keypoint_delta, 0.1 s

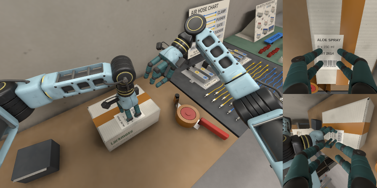R 44 327 356, -62 67 -41, 56 74 38, 26, tips 19 -21 131, 19 21 131, -19 21 131, -19 -21 131. L -53 454 293, 0 100 0, -56 0 83, 35, tips 19 26 131, 19 -26 131, -19 -25 131, -19 26 131. Base. Head 0 49. Camera 588, 0 75 66, 100 0 0

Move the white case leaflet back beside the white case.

R500500500503504502498497498i500500500m500500500r500500500 L497469497497499504502499497t500500500i500499500m500500500r500500500 B500500500 E500500
